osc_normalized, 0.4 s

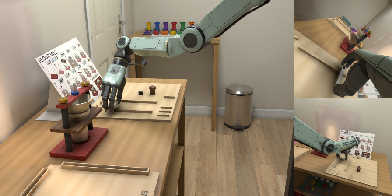R 627 316 40, 8 14 -99, -52 85 8, 77, tips 19 9 149, 31 105 150, 8 106 150, -13 49 74. Base. Camera -524 1048 582, 73 -58 -36, -63 -77 -3

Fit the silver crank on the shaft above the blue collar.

[0.000, 0.000, 0.011, 0.000, 0.000, 0.000, -0.08, 0.002, 0.006, -0.002, 0.000, 0.000, 0.000, 0.000, -0.007, -0.001, 0.000, 0.006, -0.018, 0.000, 0.000, 0.000]
